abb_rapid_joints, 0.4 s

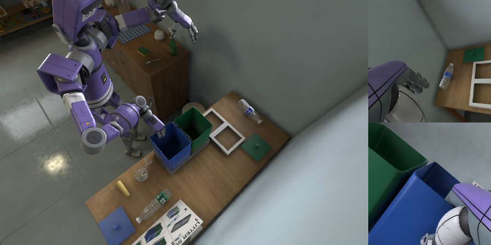R joints 85 55 -99 127 -162 98 -70, 444 -241 208, 21 -16 -96, 81 -52 26, 0, tips 15 40 124, 17 53 124, 4 52 125, -12 50 122. L joints 106 35 -48 100 64 -113 49, 491 150 547, 0 0 -100, -100 0 0, 96, tips 15 12 123, 21 -106 124, 4 -106 125, -13 -107 122. Torso joints 517. Base. Camera 625 -656 1145, -6 48 -88, 98 17 2
T_ROB_R: MoveAbsJ [84.5,54.7,-99.1,127.1,-161.9,97.8,-69.6], vmax, fine, tool0;
T_ROB_R: g_MoveTo 0.0;
T_ROB_R: Set_thumb [14.9,40.2,124.0];
T_ROB_R: Set_index [16.6,52.8,124.2];
T_ROB_R: Set_middle [4.0,51.9,124.7];
T_ROB_R: Set_ring [-12.0,50.4,121.7];
T_ROB_L: MoveAbsJ [105.5,34.9,-47.7,100.2,64.3,-113.1,49.4], vmax, fine, tool0;
T_ROB_L: g_MoveTo 96.0;
T_ROB_L: Set_thumb [15.0,12.0,123.1];
T_ROB_L: Set_index [21.1,-105.7,124.2];
T_ROB_L: Set_middle [4.0,-106.2,125.3];
T_ROB_L: Set_ring [-12.5,-106.9,121.5];
Set_torso [516.7];
Set_base [0.0,0.0,0.0];

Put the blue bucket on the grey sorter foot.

T_ROB_R: MoveAbsJ [83.3,53.7,-99.9,125.9,-163.5,98.0,-68.5], vmax, fine, tool0;
T_ROB_R: g_MoveTo 0.4;
T_ROB_R: Set_thumb [17.0,68.1,111.0];
T_ROB_R: Set_index [19.8,36.4,116.8];
T_ROB_R: Set_middle [4.8,44.6,121.0];
T_ROB_R: Set_ring [-10.8,42.3,117.3];
